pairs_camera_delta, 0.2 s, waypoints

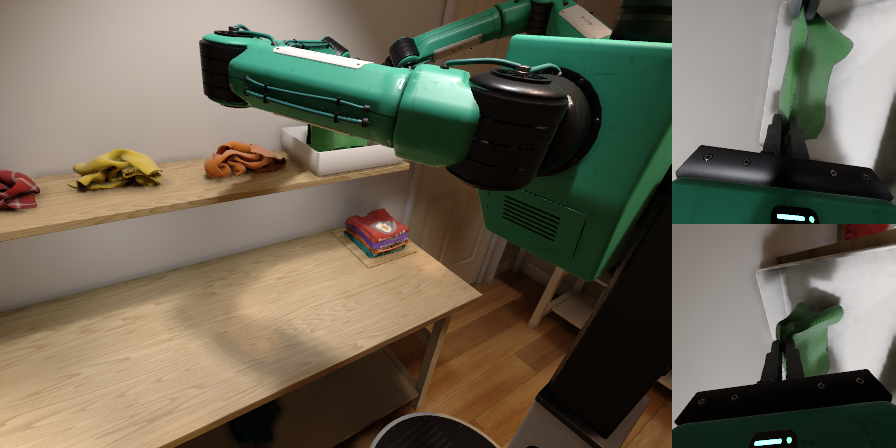R 90 -385 1094, -47 38 79, 35 91 -22, 6. L -33 -353 1028, -10 28 95, 35 91 -23, 8. Base. Camera 757, 7 -86 -51

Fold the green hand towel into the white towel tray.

R: position x=-2 y=+4 z=+6 rotation rx=+7.6 ry=-2.2 rz=+3.8 grip=-1 | L: position x=-2 y=+5 z=+7 rotation rx=+7.8 ry=-1.9 rz=+4.2 grip=-3 | base forward=+0 left=+0 turn_left=+0.0
